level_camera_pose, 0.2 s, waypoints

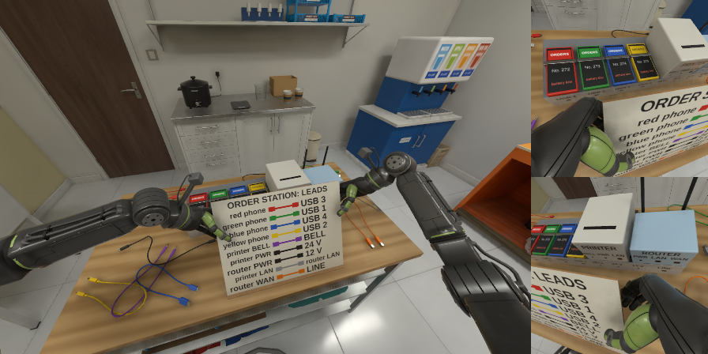R 231 456 391, -55 65 -52, -21 50 84, 45, tips 15 17 124, 21 76 125, 4 77 125, -12 78 122, -27 77 109. L -114 460 303, 71 67 -22, 21 -49 -84, 45, tips 15 -17 124, 21 -76 125, 4 -77 125, -12 -77 122, -27 -78 109. Base. Head 4 39. Camera 630, 0 63 78, 100 0 0
R558614348445565448479550584045t500500500i500500500m500500500r500500500l500500500 L471615326571567478521451416045t500500500i500500500m500500500r500500500l500500500 B500500500 E500500

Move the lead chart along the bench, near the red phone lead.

R558614348445565448479550584037t500504500i500495500m500495500r500495500l500494500 L471615326571567478521451416037t500496500i500505500m500503500r500505500l500505500
